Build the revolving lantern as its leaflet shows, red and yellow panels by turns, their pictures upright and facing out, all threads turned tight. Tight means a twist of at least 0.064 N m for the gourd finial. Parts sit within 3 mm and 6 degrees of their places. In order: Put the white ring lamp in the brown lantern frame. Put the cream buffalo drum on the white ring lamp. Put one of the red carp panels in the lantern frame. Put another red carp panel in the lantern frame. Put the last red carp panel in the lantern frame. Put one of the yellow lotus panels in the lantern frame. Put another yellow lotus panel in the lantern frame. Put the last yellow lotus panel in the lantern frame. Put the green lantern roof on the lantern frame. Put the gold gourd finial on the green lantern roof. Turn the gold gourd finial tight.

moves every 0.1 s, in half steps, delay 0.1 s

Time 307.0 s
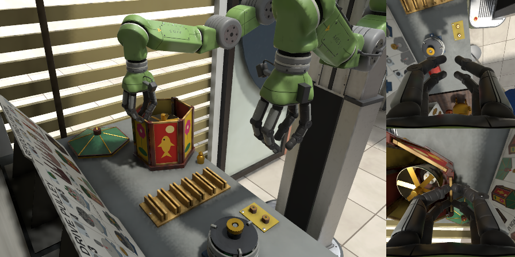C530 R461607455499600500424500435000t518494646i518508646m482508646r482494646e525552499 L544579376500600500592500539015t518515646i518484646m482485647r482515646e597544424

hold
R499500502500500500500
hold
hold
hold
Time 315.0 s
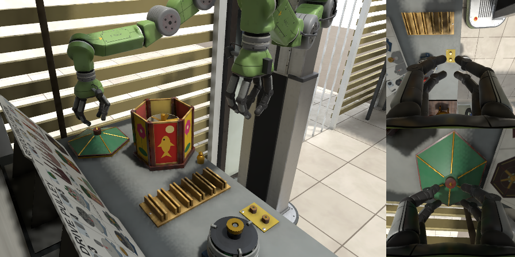C530 R412627488500600500428500430039t518472647i518528647m482528647r482472647e475549531 L534579411500600500582500557015t518515646i518484646m482485647r482515646e576544470

R505498498500460500500
R505498498500446500500
R507498499500436500500
R507498499500430500500
R507498499500430500500
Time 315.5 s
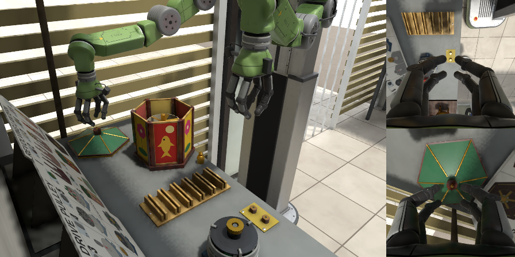C530 R413627487500600500468500405039t518472647i518528647m482528647r482472647e476549530 L534579411500600500582500557015t518515646i518484646m482485647r482515646e576544470

R506496496500430500500
R508498497500428500500
R507498499500428500500
R505498498500428500500
R505498498500428500500
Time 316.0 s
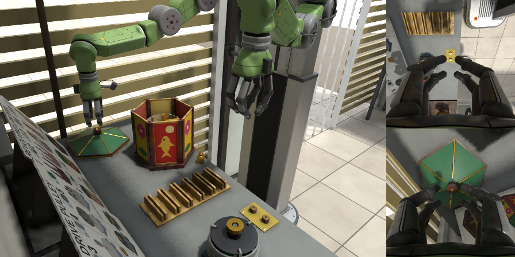C530 R414627486500600500533500406039t518472647i518528647m482528647r482472647e477548530 L534579411500600500582500557015t518515646i518484646m482485647r482515646e576544470

R505498498500428500500
R507498499500428500500
R507498499500430500500e499490497
R507498499500428500500
R505498498500428500500
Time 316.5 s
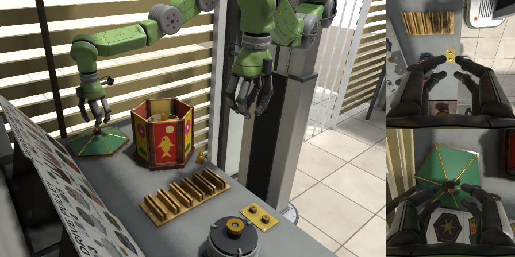C530 R416627485500600500585500447039t518472647i518528647m482528647r482472647e477547530 L534579411500600500582500557015t518515646i518484646m482485647r482515646e576544470

R504500500500428500500
R504498500500430500500
R507498499500428500500
R507498499500428500500
R507498499500428500500
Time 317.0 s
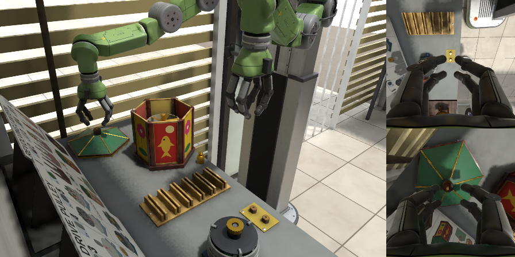C530 R417627484500600500598500519039t518472647i518528647m482528647r482472647e477546529 L534579411500600500582500557015t518515646i518484646m482485647r482515646e576544470

R505496498497430501500
R506498496497430501500
R507500499500434500500
R505498498502444501500
R505498498500454500500
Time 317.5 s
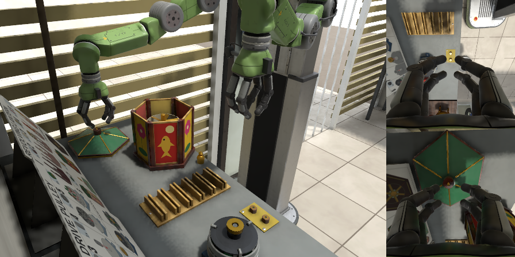C530 R418627484500600500573500569039t518472647i518528647m482528647r482472647e478545529 L534579411500600500582500557015t518515646i518484646m482485647r482515646e576544470

R504498500500468500500
R504498502500478500500
R504498502500488500500
R504498502500494500500
hold
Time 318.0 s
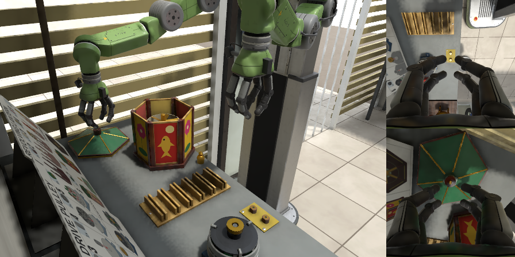C530 R418627483500600500555500584039t518472647i518528647m482528647r482472647e478544529 L534579411500600500582500557015t518515646i518484646m482485647r482515646e576544470

hold
R502506501
R502514501e492490494 Le497502496
R501526503499498502500e490494493
R501534503
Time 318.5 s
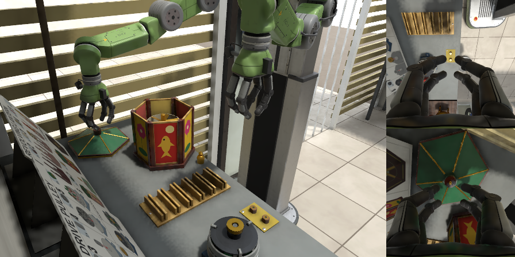C530 R418630483500600500554500584039t518472647i518528647m482528647r482472647e477543528 L534579411500600500582500557015t518515646i518484646m482485647r482515646e576544470

R503534504
R502524501
R502516501
R502510501e494502495
Re496504498
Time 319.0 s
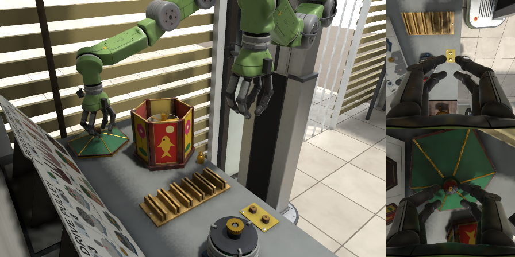C530 R418637483500600500553500584039t518472647i518528647m482528647r482472647e475544526 L534579411500600500582500557015t518515646i518484646m482485647r482515646e576544470

hold
hold
R503498504
Rt500503500i500497500m500497500r500504500
Rt500509500i500491500m500492500r500509500
Rt500512500i500488500m500488500r500513500
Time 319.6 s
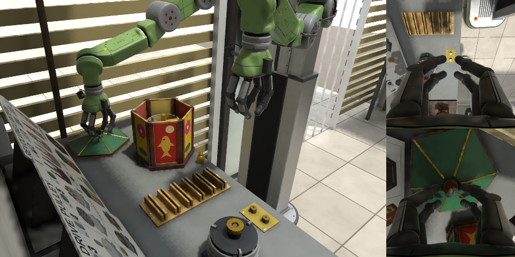C530 R418637483500600500554500584033t518476647i518525647m482525647r482476647e475545527 L534579411500600500582500557015t518515646i518484646m482485647r482515646e576544470

Rt500512500i500488500m500488500r500512500
Rt500502499i500496498m500497499r500504498
Rt501509495i500483492m500488494r500512493
Rt501518491i500472486m500479489r500521488
Rt500522489i500469484m500477487r500523487
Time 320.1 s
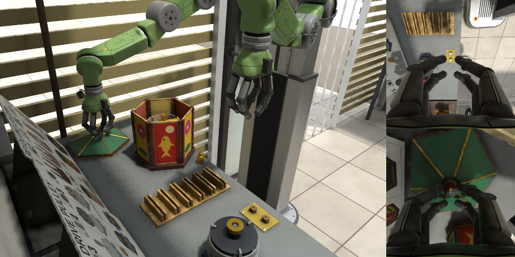C530 R418637483500600500554500584022t519481646i518519646m482507642r482494641e475545527 L534579411500600500582500557015t518515646i518484646m482485647r482515646e576544470

Rm500484491r500516491
R504484502t500524489i500466483m500482491r500518491
R504470502
R503446504
R503422504
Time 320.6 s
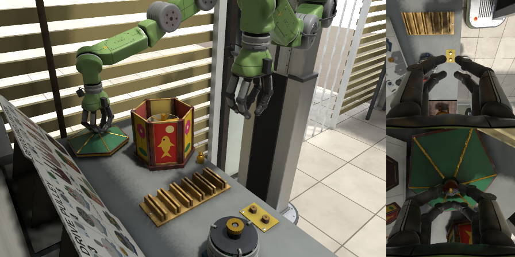C530 R418633483499600500553501584021t519482646i518519646m482506642r482496641e478545528 L534579411500600500582500557015t518515646i518484646m482485647r482515646e576544470

R501396503
R504382500501498498500
R514374498
R529374494501498498500
R553384488
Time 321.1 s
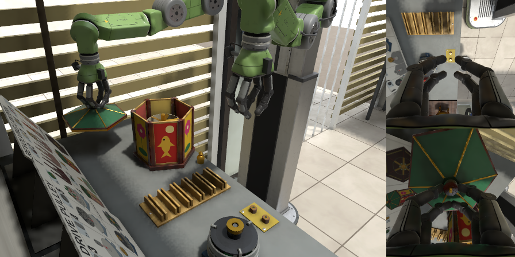C530 R420604483499600499553501585021t519482646i518519646m482506642r482496641e483539531 L534579411500600500582500557015t518515646i518484646m482485647r482515646e576544470

R576400482503498499500
R599426475
R615450470502498496500
R622476469502496496500
R625492468e562504506
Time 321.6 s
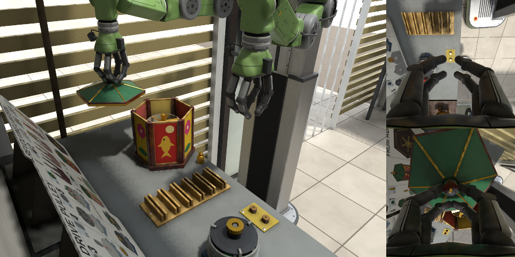C530 R444584476499600499551502586021t519482646i518519646m482506642r482496641e498536533 L535579411500600500582500557015t518515646i518484646m482485647r482515646e576544470

R627502469e559508507
R621504470501498498500e553512506
R604510475e542514505
R583512481i501466483m500481489e530512502
R558514486i501466483e520510501
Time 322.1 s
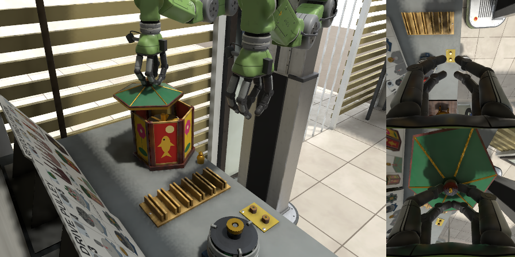C530 R474585469499600500550501587021t519482646i518519646m482506642r482496641e512539536 L535579411500600500582500557015t518515646i518484646m482485647r482515646e576544470

R537516493i501466483
R519514498i502466483
R509508500t499524489i502466483
Ri502466483
R501500503i502466483
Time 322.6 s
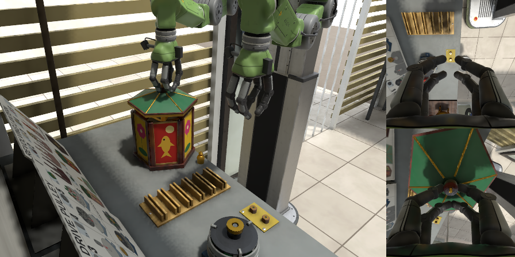C530 R481589467500600500550500587021t518482646i518519646m482506642r482496641e514541536 L534579411500600500582500557015t518515646i518484646m482485647r482515646e576544470

Ri502466483
Ri502466483
Ri502466483
Ri502466483
Ri502466483
Ri502466483
Ri502466483
R501502503500498500500i502466483
R499506502i502466483
R499510502502498501500i502466483
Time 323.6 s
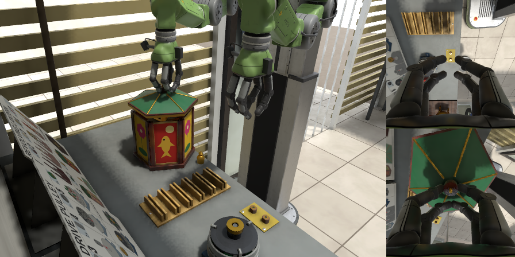C530 R481589467500600500549500587021t518482646i518519646m482506642r482496641e514542536 L534579411500600500582500557015t518515646i518484646m482485647r482515646e576544470

R499510502i502466483
R499510502499498502500i502466483
R499510502i502466483
R501512503i502466483
R501510503i502466483
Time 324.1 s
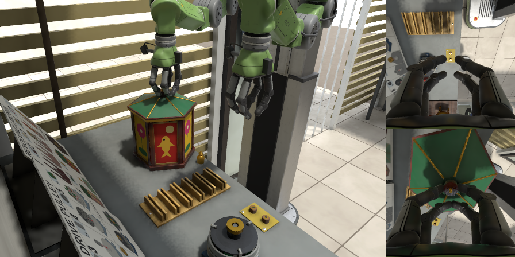C530 R481593467499600500548500588021t518482646i518519646m482506642r482496641e514543536 L534579411500600500582500557015t518515646i518484646m482485647r482515646e576544470

R501508503i502466483
R501508503i502466483
Ri502466483
R501500503i501466483
Ri501466483
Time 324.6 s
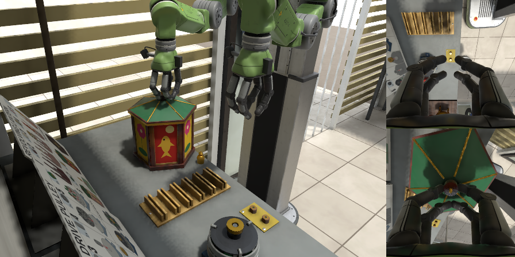C530 R481595467499600500548500588021t518482646i518519646m482507642r482496641e514544536 L534579411500600500582500557015t518515646i518484646m482485647r482515646e576544470

Ri501466483
Rt500518493i501473489m500486493r500513493
Rt500506498i500490497m500495498r500505498
Rt500499500i500501500m500501500r500499500
Rt500499500m500501500r500499500
R501498503t500499500i500501500m500501500r500499500
R501490503t500498500i500502500m500502500r500498500
R501478503t500495500i500505500m500508501r500492501
R503466504500506500500t500491500i500509500m500515503r500483503
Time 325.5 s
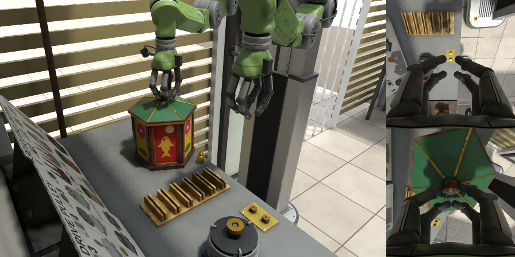C530 R481593467499600500548500588030t518477646i518523647m482511643r482492642e514543536 L534579411500600500582500557015t518515646i518484646m482485647r482515646e576544470

R505462503500514500500t501494500i500506500m500516503r500482504
R512468499500522500500i500503500m500512502r500486503
R517478497500528500500m500507501r500492502
R521488499500534500500r500496501
R523492498501538498500m500502501
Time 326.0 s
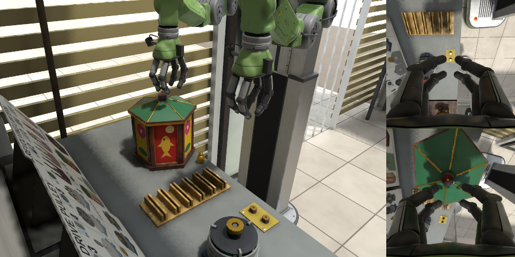C530 R484586466499600500566501575041t519471646i518529647m482528646r482473646e515541535 L534579411500600500582500557015t518515646i518484646m482485647r482515646e576544470

R528494498501546498500
R533494496500554500500r500499500
R533498496500558500500
R533500496500560500500
R533500496500560500500e509508495
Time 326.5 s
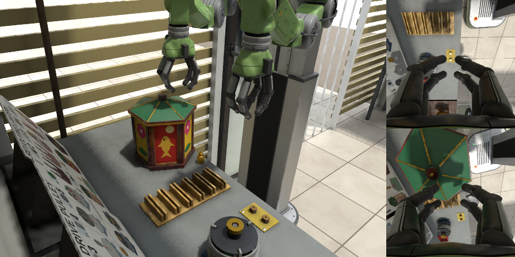C530 R492585465499600501594500534041t519471646i518529647m482529647r482471647e517544534 L534579411500600500582500557015t518515646i518484646m482485647r482515646e576544470

R531502495500560500500e510502498
R531504495498562499500e508504497
R530506497498562499500e509504500
R530506499500560500500
R529504496500560500500
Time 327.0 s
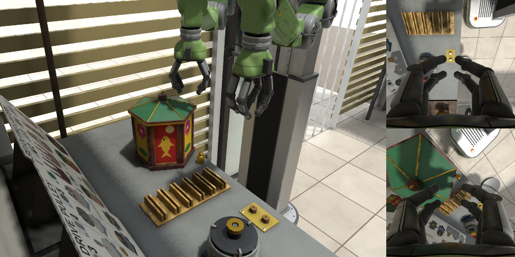C530 R501587463499600501597501478041t519471646i518529647m482529647r482471647e520545534 L534579411500600500582500557015t518515646i518484646m482485647r482515646e576544470

R529508496498560499500e508510497
R529510496498560499500e507508499
R530512499500560500500e507508499
R528512498500562500500e508510497
R528516498498562499500
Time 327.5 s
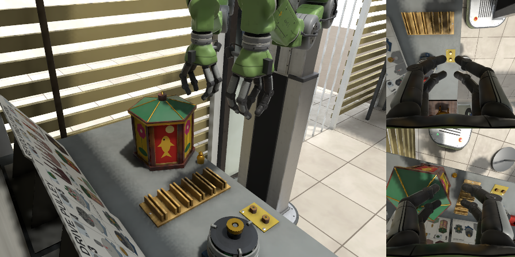C530 R508590462500600501570501429041t519471646i518529647m482529647r482471647e522548534 L534579411500600500582500557015t518515646i518484646m482485647r482515646e576544470

R526518497498560499500
R526520497500560500500
R527524495500560500500
R527528495498560499500
R526538497498558499500
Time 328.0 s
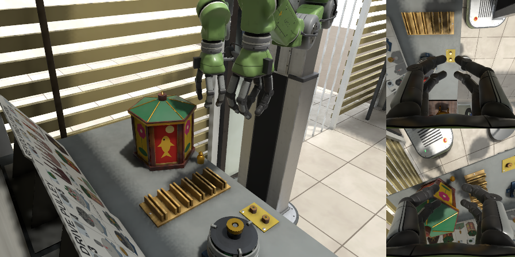C530 R516597460500600500515500401041t519471646i518529647m482529647r482471647e524556533 L535579411500600500582500557015t518515646i518484646m482485647r482515646e576544470

R522564495500536500500
R517586493500512500500
R501598494e501534507
R485598495
R477588497
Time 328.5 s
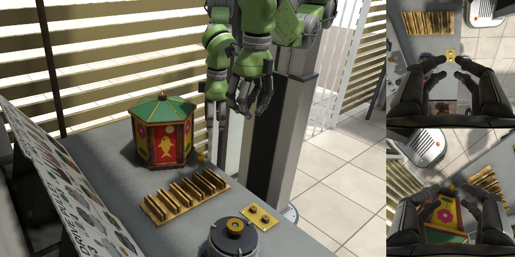C530 R517621458500600502504502400041t519471646i518529647m482529647r482471647e525565533 L535579411500600500582500557015t518515646i518484646m482485647r482515646e576544470

R476574499
R484554501
R490536502
R495520502
R498512504497500501500
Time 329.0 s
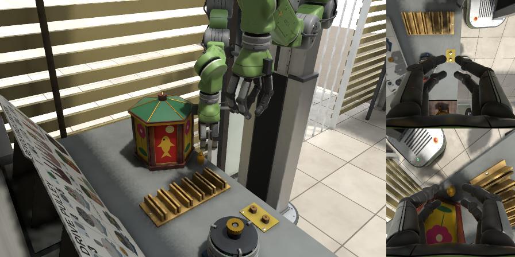C530 R514632457500600501504501400041t519471646i518529647m482529647r482471647e524568533 L535579411500600500582500557015t518515646i518484646m482485647r482515646e576544470

hold
hold
R501500503
hold
R501500503
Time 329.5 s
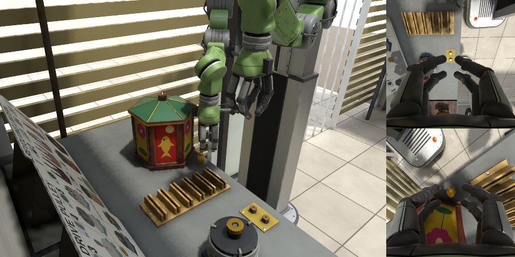C530 R514633457500600500504500400041t519471646i518529647m482529647r482471647e524569533 L534579411500600500582500557015t518515646i518484646m482485647r482515646e576544470

R499510502
R499522502
R499540502
R499552502498500499500
R500550504
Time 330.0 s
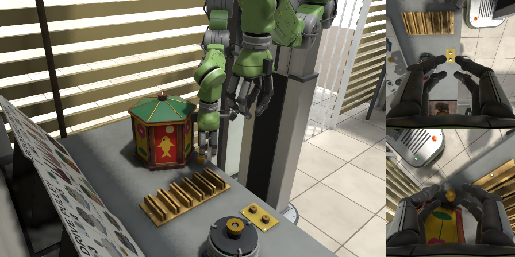C530 R513641457500600501504501400041t519471646i518529647m482529647r482471647e524570533 L535579411500600500582500557015t518515646i518484646m482485647r482515646e576544470

R501538503
R501526503
R501514503
R499506502
hold
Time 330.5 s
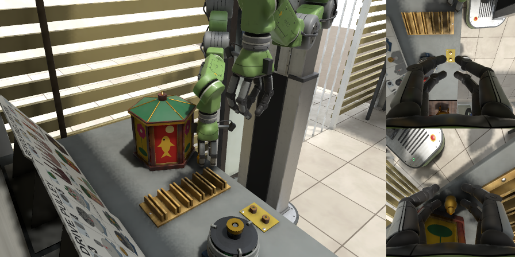C530 R513648457500600500504500400041t519471646i518529647m482529647r482471647e524571532 L535579411500600500582500557015t518515646i518484646m482485647r482515646e576544470

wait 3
Rt500502500i500497500m500497500r500503500
Rt500508500i500491500m500491500r500508500
Rt500512500i500488500m500488500r500512500
Rt500512500i500488500m500488500r500512500
Rt500502499i500496499m500496499r500504499
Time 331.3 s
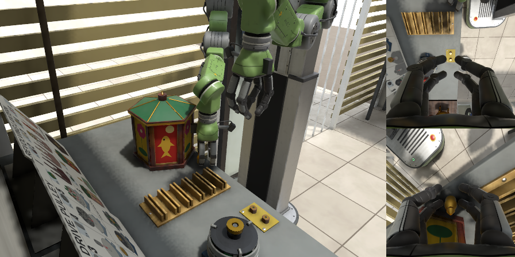C530 R513648457500600500504500400019t519483647i518518647m482519647r482481647e524571532 L535579411500600500582500557015t518515646i518484646m482485647r482515646e576544470

Rt500505498i500490496m500489496r500510496
Rt500510495i500484492m500481491r500519492
R501498503t500514494i500480491m500476489r500524490
R503488504i500487494r500523490
R507476504t500502499i500496499m500481492r500519492
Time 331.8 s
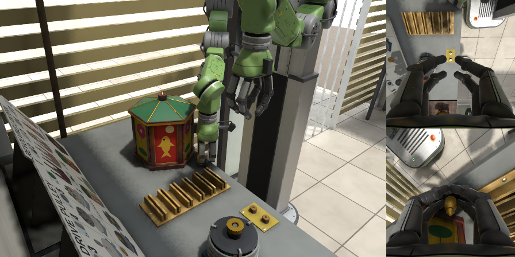C530 R513647457500600500504500400000t519492642i518503641m482517646r482482646e524571533 L534579411500600500582500557015t518515646i518484646m482485647r482515646e576544470

R511462505t500496502i500506503m500491497r500509497
R515450505t500491503i500512504m500497499r500503499
R519434507t500493503i500510504
R517418506t500502499i500498499m500488496r500512496
R513402506t500511495i500485493m500479491r500521491
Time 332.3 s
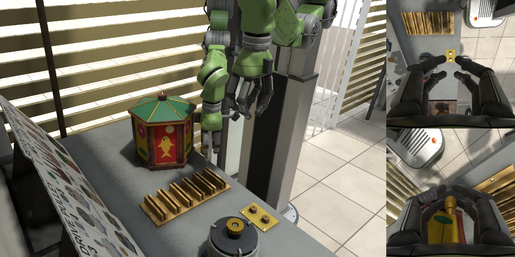C530 R517632458500600499504499400011t519485645i518512644m482518646r482481646e525570535 L535579411500600500582500557015t518515646i518484646m482485647r482515646e576544470

R507394508t500512495i500483492m500476490r500524490
R498392508i500489495m500477490r500523490
R492396507502496501500t500502499i500496498m500481492r500519492
R487406509502482501500t500495502i500506503m500491497r500509497
R484420510503464499500t500491503i500512504m500497499r500503499
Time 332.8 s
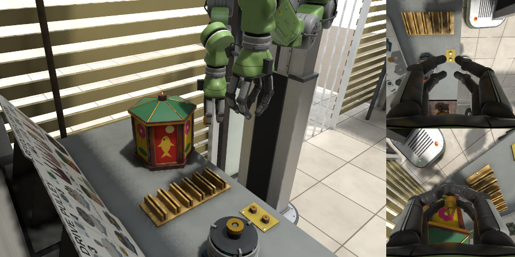C530 R517605460500600499510499401000t519490643i518505641m482517646r482482646e525562535 L535579411500600500582500557015t518515646i518484646m482485647r482515646e576544470

R480432508503448499500i500511504
R479442507502440501500t500502499i500498499m500488496r500512496
R478450509502438501500t500511495i500485493m500479491r500521491
R478456509502438501500t500513495i500482492m500476490r500524490
R476460508502440501500t500508497i500489495m500477490r500523490
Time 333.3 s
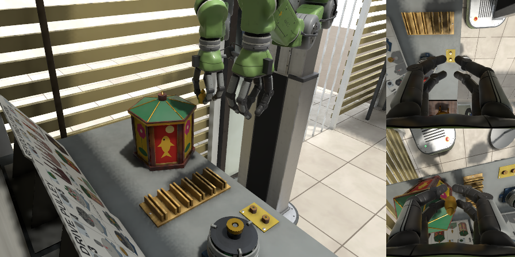C530 R512591461501600500555499416000t519491642i518504641m482517646r482482646e523551534 L534579411500600500582500557015t518515646i518484646m482485647r482515646e576544470

R473460509502440501500t500502499i500496499m500481492r500519493
R472464511502438501500t500495502i500506503m500491497r500509497
R471466510500438500500t500491503i500512504m500497499r500503499e491456505 Le498502499
R469470509500438500500i500511504r500503499
R465472512499438502500t500501499i500499499m500488496r500512496
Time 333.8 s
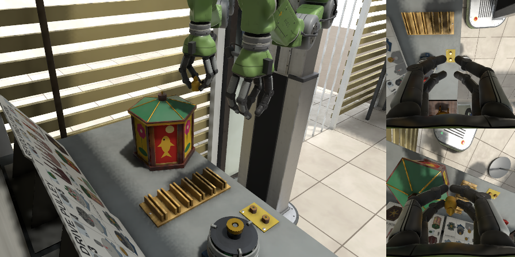C530 R504581463500600500591500459009t519485645i518511644m482518646r482481646e521540535 L534579411500600500582500557015t518515646i518484646m482485647r482515646e576544470

R464478514499438502500t500511495i500485493m500479491r500521491e489490499
R463478513500438500500t500513495i500482492m500477490r500524490e487496496
R463482511500438500500t500508497i500488495r500523490e487492496
R461486512502438501500t500502500i500496499m500481492r500519493e486488497 Le498502499
R460492514502438501500t500495502i500506503m500491497r500509497e486496497
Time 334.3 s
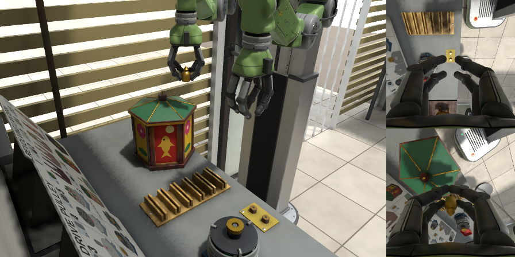C530 R493575465500600500598500522000t519491642i518504641m482517646r482482645e517537535 L534579411500600500582500557015t518515646i518484646m482485647r482515646e576544470

R457496515499438502500t500491503i500512504m500497499r500503499
R455500514499438502500r500503499
R455504516500438500500t500502499i500499499m500488496r500512496e484502501
R456510516500438500500t500512496i500485494m500479492r500521492
R456518516499440502500t500513495i500482492m500476490r500524490
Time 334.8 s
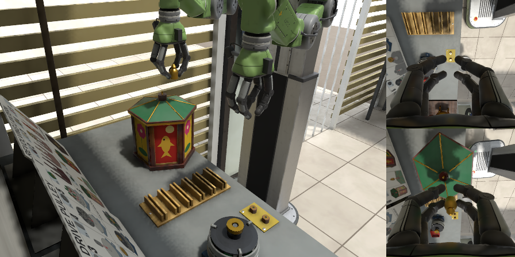C530 R482576468500600500573500568008t519487644i518511643m482517646r482482646e513537535 L535579411500600500582500557015t518515646i518484646m482485647r482515646e576544470

R460522514499446502500i500488495m500477490r500523490e486512502
R470526512500454500500t500502499i500496498m500481492r500519492e488516501
R480522508499466502500t500495502i500506503m500491497r500509497
R490518506499478502500t500491503i500512504m500497499r500503499
R497512505500486500500m500497499
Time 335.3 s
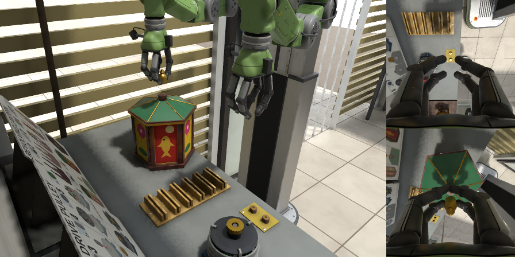C530 R473582471499600500539500592001t519489644i518506642m482517646r482482646e511539536 L534579411500600500582500557015t518515646i518484646m482485647r482515646e576544470

R501508503500492500500t500501499i500499499m500488496r500512496
Rt500511495i500485493m500479491r500521491
Rt500513495i500482492m500476490r500524490
R501498503i500488495m500477490r500523490
Rt500502499i500497499m500481492r500519493
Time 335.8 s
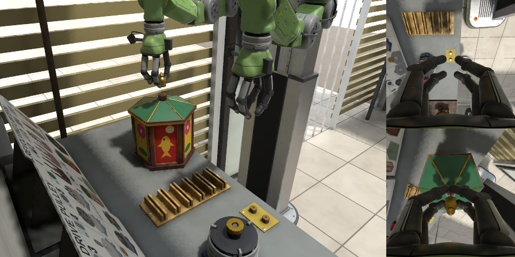C530 R473584471500600500534500594000t519492642i518503640m482517646r482482645e511540536 L534579411500600500582500557015t518515646i518484646m482485647r482515646e576544470

Rt500495502i500506503m500491497r500509497
Rt500491503i500512504m500497499r500503499
Ri500511504r500503499
Rt500501499i500499499m500488495r500512496
Rt500511495i500485493m500479491r500521491
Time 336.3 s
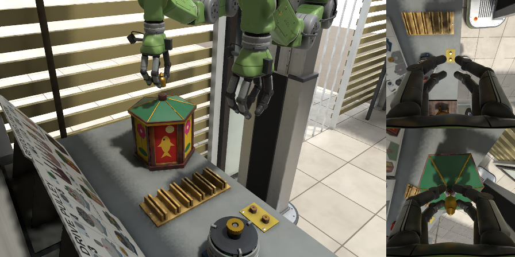C530 R473584471500600500534500594014t519484645i518514645m482518646r482481646e511540536 L534579411500600500582500557015t518515646i518484646m482485647r482515646e576544470

Rt500513495i500482492m500477490r500524490
Ri500488495r500523490
Rt500501500i500499500m500483494r500517494
Rt500494502i500508503m500493498r500507498
Rt500491503i500512504m500497499r500503499
